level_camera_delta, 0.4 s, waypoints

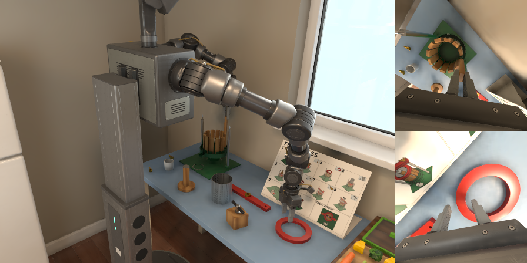R 404 869 1095, 0 100 0, 21 0 -98, 49. L 167 604 1617, 0 100 0, 94 0 -33, 11. Base. Camera 1667, 0 40 92, 100 -1 0

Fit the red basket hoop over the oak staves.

R499524500500500500500 L499569500500500500490 B500500500
